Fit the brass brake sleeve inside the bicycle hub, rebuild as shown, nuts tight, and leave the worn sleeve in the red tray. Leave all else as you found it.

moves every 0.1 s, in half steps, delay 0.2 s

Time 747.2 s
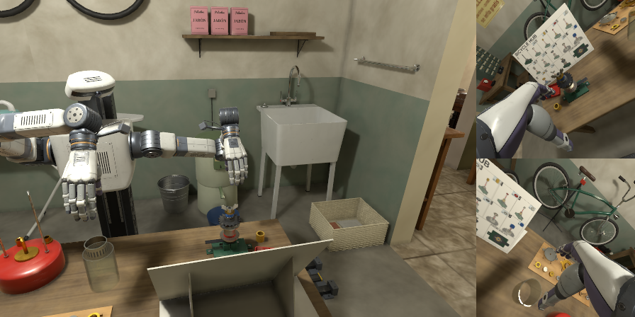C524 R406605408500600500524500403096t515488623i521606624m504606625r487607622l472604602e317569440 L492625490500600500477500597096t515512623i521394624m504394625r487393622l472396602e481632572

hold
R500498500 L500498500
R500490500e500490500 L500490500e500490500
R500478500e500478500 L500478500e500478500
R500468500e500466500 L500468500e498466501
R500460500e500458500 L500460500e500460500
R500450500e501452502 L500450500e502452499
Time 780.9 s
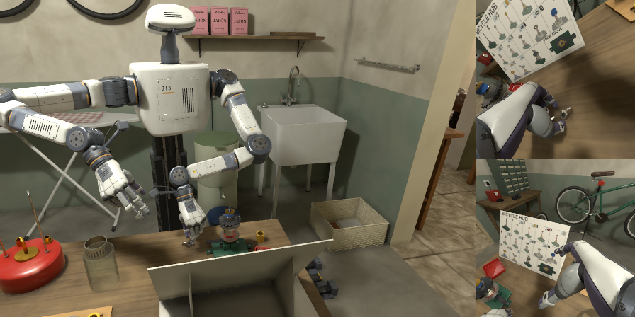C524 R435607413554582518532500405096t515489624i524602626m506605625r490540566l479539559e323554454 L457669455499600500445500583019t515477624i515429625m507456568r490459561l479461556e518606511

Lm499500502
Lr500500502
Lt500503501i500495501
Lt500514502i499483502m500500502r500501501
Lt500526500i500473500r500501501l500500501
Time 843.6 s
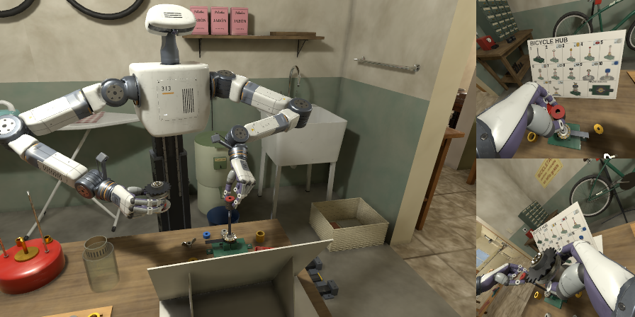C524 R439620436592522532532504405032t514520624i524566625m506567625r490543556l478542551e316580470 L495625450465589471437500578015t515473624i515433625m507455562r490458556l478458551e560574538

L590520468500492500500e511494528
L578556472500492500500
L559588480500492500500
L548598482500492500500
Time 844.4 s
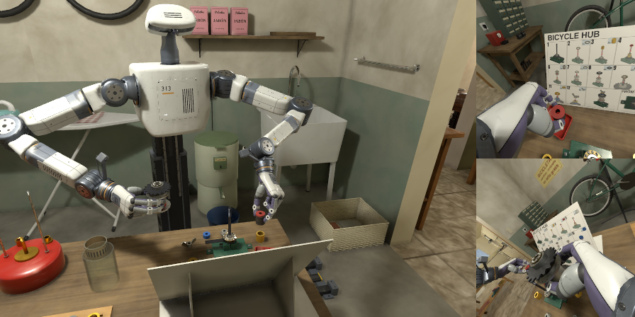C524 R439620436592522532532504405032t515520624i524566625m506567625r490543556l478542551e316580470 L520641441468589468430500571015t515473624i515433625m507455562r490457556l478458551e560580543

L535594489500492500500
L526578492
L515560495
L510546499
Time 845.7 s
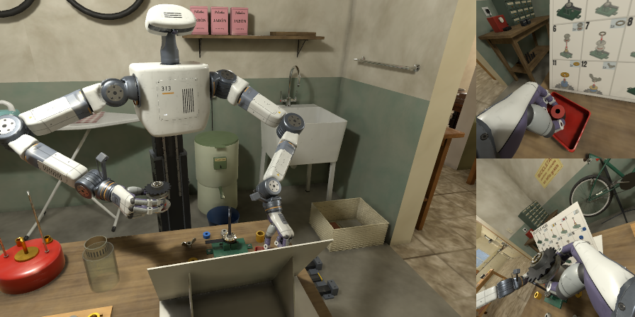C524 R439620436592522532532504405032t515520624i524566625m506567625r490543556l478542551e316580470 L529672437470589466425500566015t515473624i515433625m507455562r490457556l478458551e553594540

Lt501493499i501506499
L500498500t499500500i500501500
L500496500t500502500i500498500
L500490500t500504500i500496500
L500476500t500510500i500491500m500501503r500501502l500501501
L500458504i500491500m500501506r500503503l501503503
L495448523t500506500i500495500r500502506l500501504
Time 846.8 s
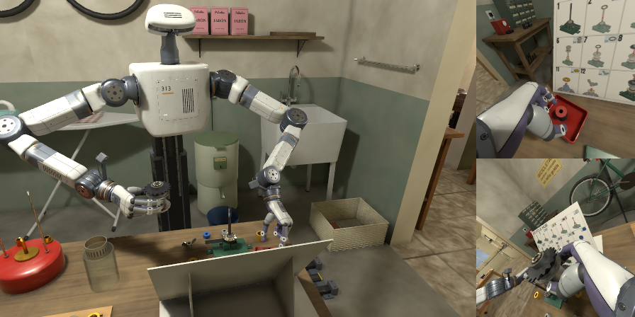C524 R439620436592522532532504405032t515520624i524566625m506567625r490543556l478542551e316580470 L527660445470589466425500566030t515484625i515423625m507456571r490460561l478460555e558588547

L472528596r500500502
L482540569m500500501r500500502
L488538542r500500502
L497524517r500500502
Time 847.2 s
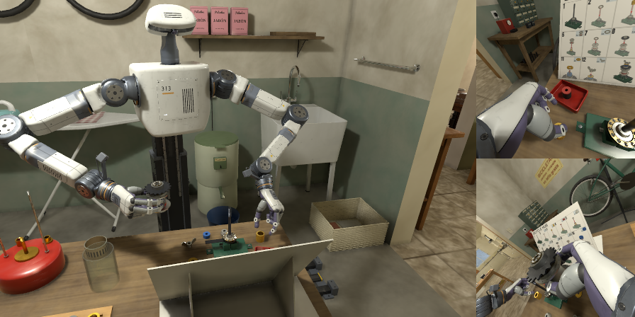C524 R439619436592522532532504405032t515520624i524566625m506567625r490543556l478542551e316580470 L522664462470589466425500566030t515484625i515423625m507457574r490460564l479461559e560589560

hold
hold
hold
hold
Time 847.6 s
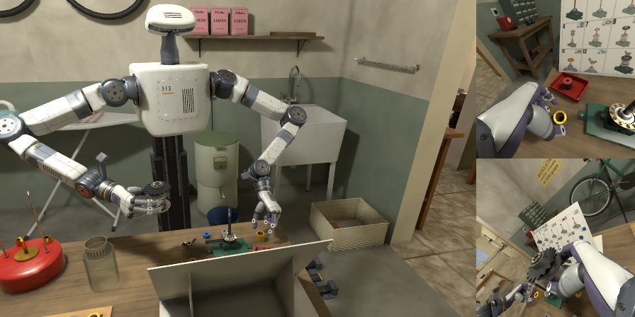C524 R439620436592522532532504405032t515520624i524566625m506567625r490543556l478542551e316580470 L521667465470589466425500566030t515484625i515423625m506457574r490460566l479461559e559591561

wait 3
L497512501
L496524502t500493500i500505500
L496534502t500487500i500511500
L499528502i500511500e494510494
L500518500t500497499i500503500
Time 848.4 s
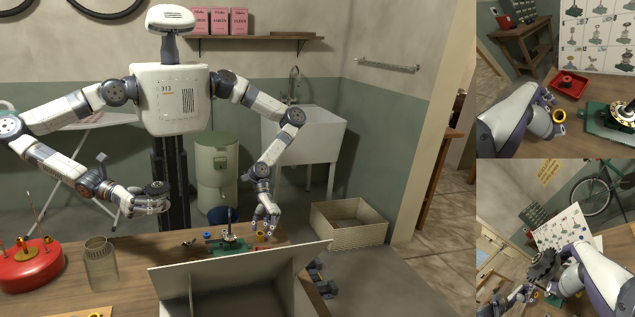C524 R439620436592522532532504405032t515520624i524566625m506567625r490543556l478542551e316580470 L521670465470589466425500566022t515478625i515427625m507457574r490460566l479461559e558593561

Lt500496498i501504499m500500498r500499498l500500499
Rt504535489i497484495 Lt501490497i502509497m500500497r500500497l501500497
Lt501488497i502511497m500500497
Lt501488497i501512497m500500497r500500497
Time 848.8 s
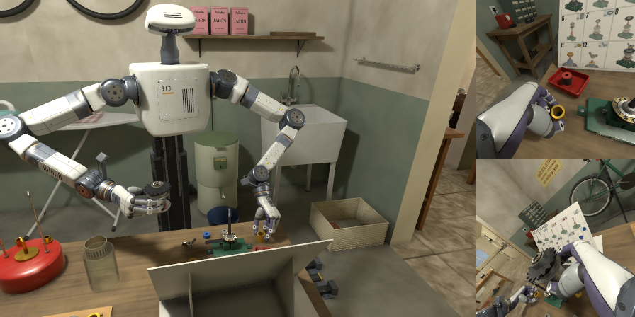C524 R439620436592522532532504405032t515520624i524566625m506567625r490543556l478542551e316580470 L521673465470589466425500566014t515473624i516432625m507457573r490460564l479461558e558593560

Lt501488497m500500497r500500497l501500497
Lm500500497
Lm500500497r500500497
Lm500500497r500500497l500500498
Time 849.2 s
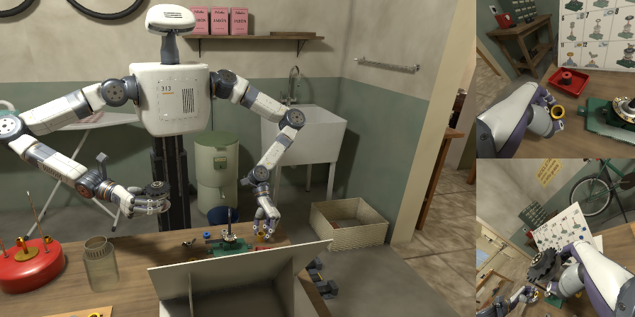C524 R439620436592522532532504405032t515520624i523567625m506567625r490543556l478542551e316580470 L521673465470589466425500566014t515473624i515433625m507456569r490460561l480461555e558593560

L500496500
L500488500m500500497r500499498l500499498
L497470501
L494450499498502499500
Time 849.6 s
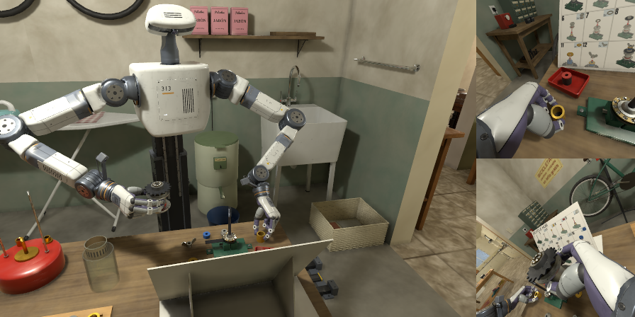C524 R439620436592522532532504405032t515520624i523567625m506567625r490543556l478542551e316580470 L521672465470589466425500566014t515473624i515433625m507456566r491460558l479461553e558593560

L485428493500504500500m500499498r499499499l500499499
L478412489500506500500e517460492
L473398486500508500500e518452485
L471396487500510500500r500499499l500499499
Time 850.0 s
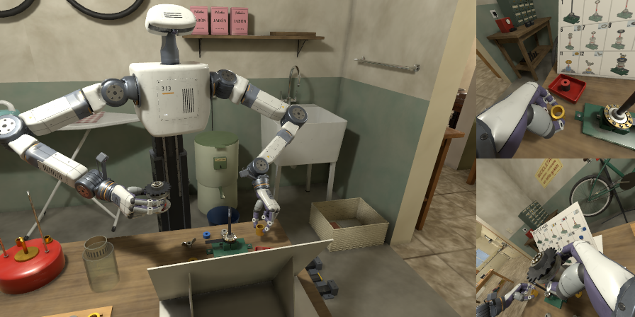C524 R439620436592522532532504405032t515520624i523567625m506567625r490543556l478542551e316580470 L518660463469589467426500568014t515473624i515433625m507456563r490459557l479459551e560588560

L471396487500508500500
L471394487500508500500
L471392487500508500500e511456478
L469398486500508500500e509454473
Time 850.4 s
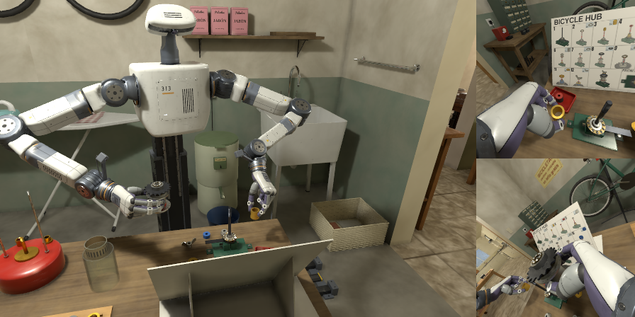C524 R439620436592522532532504405032t515520624i523567625m506567625r490543556l478542551e316580470 L513639461468589468430500571014t515473624i515433625m507455563r490458556l478458551e563580557

L455412477500510500500
L440436471500510500500
L426476464500510500500
L424510463500508500500e471520421
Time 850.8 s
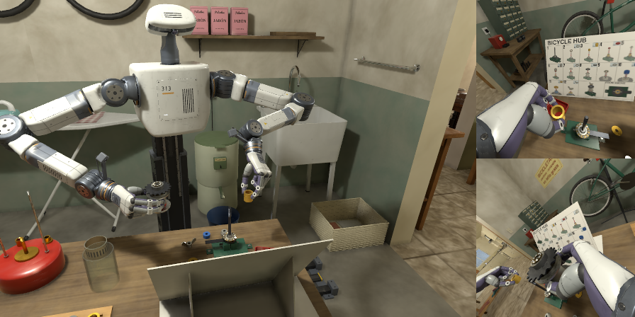C524 R439619436592522532532504405032t515520624i523567625m506567625r490543556l478542551e316580470 L505623457466589470435500576014t515473624i515433625m507455563r490458556l478458551e563574549

L442530472
L468530483
L489520495
L497508501499502502500
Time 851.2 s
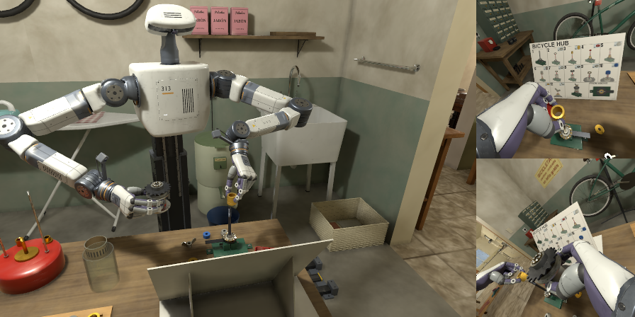C524 R439620436592522532532504405032t515520624i523567625m506567625r490543556l478542551e316580470 L493626451465589472437500578014t515473624i515433625m507455563r490458556l478458551e559578538

L501500503
hold
hold
hold
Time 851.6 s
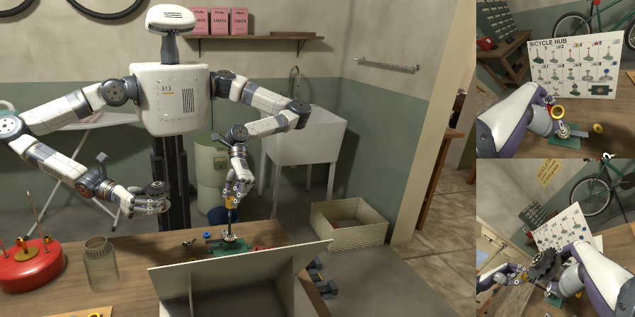C524 R439620436592522532532504405032t515520624i523567625m506567625r490543556l478542551e316580470 L493627451464589472438500579014t515473624i515433625m507455563r490458556l478458551e559579538

hold
Rt503535489 L501498503
hold
hold
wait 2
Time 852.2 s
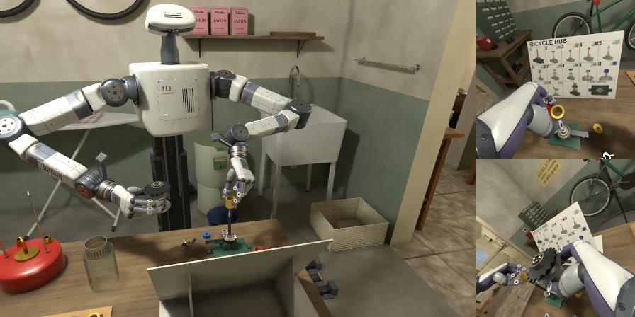C524 R439620436592522532532504405032t513520624i523566625m506567625r490543556l478542551e316580470 L493627451464589472438500578014t515473624i515433625m507455563r490458556l478458551e559578538

hold
hold
Rt506535489i499485495 L498522503
L496546502
L498570503
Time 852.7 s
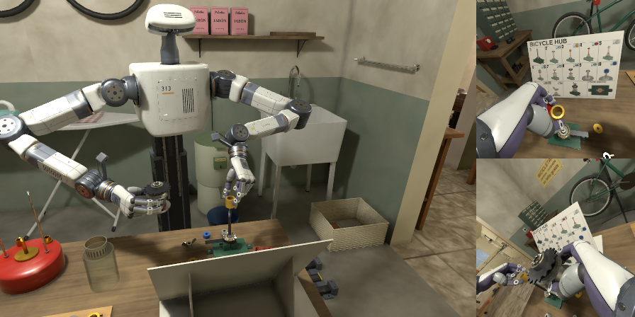C524 R439620436592522532532504405032t513520624i523566625m506567625r490543556l478542551e316580470 L493628451464589472438500578014t515473624i515433625m507455563r490458556l478458551e558579538

L499578502e486536503
L501586503e486536503
L500584500e485538502
L499574502e484538504
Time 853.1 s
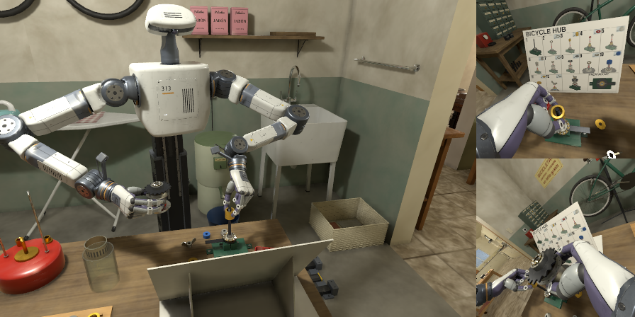C524 R439620436592522532532504405032t513520624i524566625m506567625r490543556l478542551e316580470 L493643452464589472438500579014t515473624i515433625m507455563r490458556l478458551e556586539

Rt507535489m499479490 L499562502e485532502
L501542503
L502528501
L500516500
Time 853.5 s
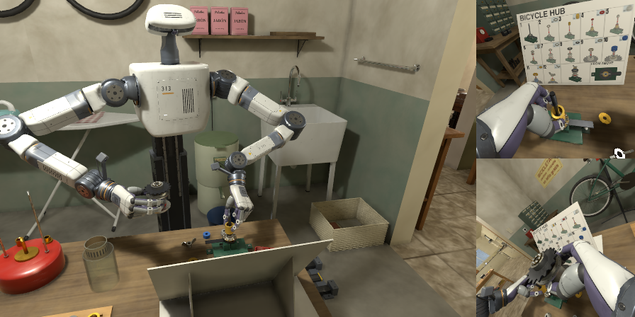C524 R439620436592522532532504405032t514520624i524566625m505567625r490543556l478542551e316580470 L492656452464589472438500579014t515473624i515433625m507455563r490458556l478458551e554592540

L500514500
L500510500
hold
hold
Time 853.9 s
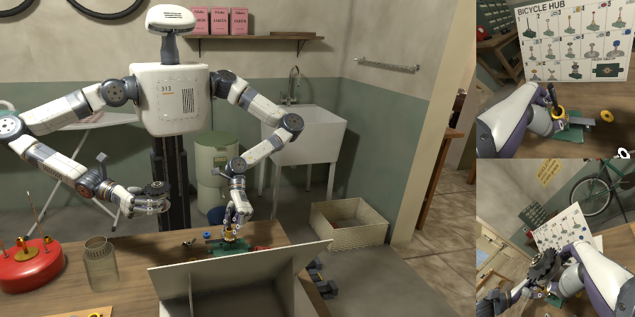C524 R439620436592522532532504405032t515520624i524566625m505567625r490543556l478542551e316580470 L493659451464589472438500579014t515473624i515433625m507455563r490458556l478458551e553594540

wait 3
Lt501494499i501506499
L499498502t499500500i500501500
L499494502t500502500i500498500
L502490501t500504500i500496500
L509476505t500508500i500493500m500501503r500501502l500501501
L514466511m500501506r500501506l500502505
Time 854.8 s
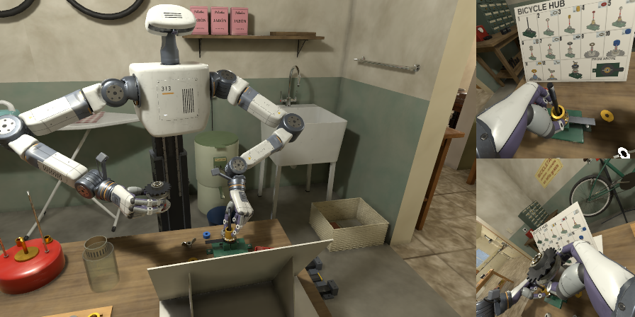C524 R439620436592522532532504405032t515520624i524566625m505567625r490543556l478542551e316580470 L492658452464589472438500578017t515475624i515431625m507455563r490458556l478458551e553594540

L515460514m500500507r500500505l500501504
L513464513m500500506r500501503l501502504e515474509
L509476508m500500505r500500502l501501504
Lm500500504r500500502l501501504
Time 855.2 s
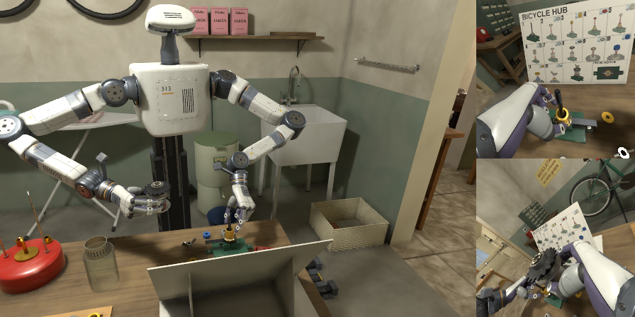C524 R439620436592522532532504405032t515520624i524566625m505567625r490543556l478542551e316580470 L495652453464589472438500578027t515482624i515424625m507456569r490459561l478460555e556590543

Lr500500502
Lr500500502
Lr500500502l500500501
Lt500501501i500498501
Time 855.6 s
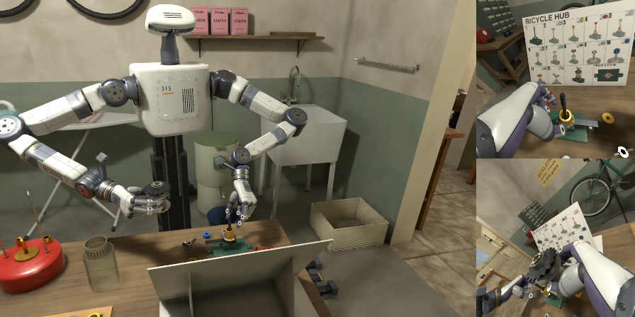C524 R439620436592522532532504405032t515520624i524566625m505567625r490543556l478542551e316580470 L496650454464589472438500578027t515482624i515424625m507456574r490459564l479461559e557589543

Lt500507502i499491502
Lt500518502i500481501
Lt500525499i500476498r500500501
Lt501522497i501480497r500501501
Lt500513497
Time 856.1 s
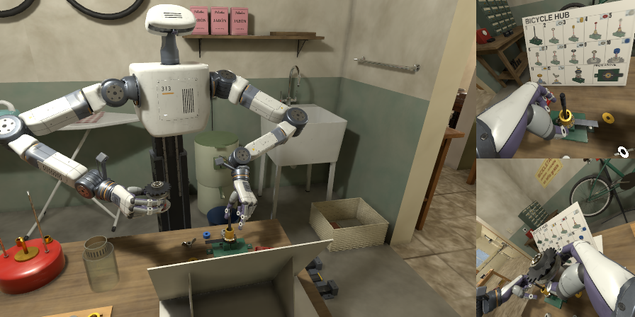C524 R439620436592522532532504405032t515520624i524566625m505567625r490543556l478542551e316580470 L496650454464589472438500578053t515499626i515406626m507456574r490459565l479461559e557589543

hold
hold
Rt504535488i498485495
L510504495501498498500t500489501i499511501
L530514485501494498500
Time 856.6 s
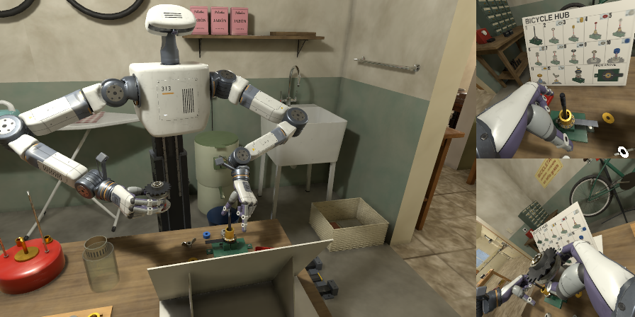C524 R439620436592522532532504405032t515520624i524566625m505567625r490543556l478542551e316580470 L496650454464589472438500578072t515512623i515395624m507456574r490460566l479461559e557589543

L553526471501492498500t500487501i500514499
L572536462501488498500t500490496i500513489
L585540456501486498500t500489490i501515483e498498492
L589544453501486498500t501487483i501511485e496498488
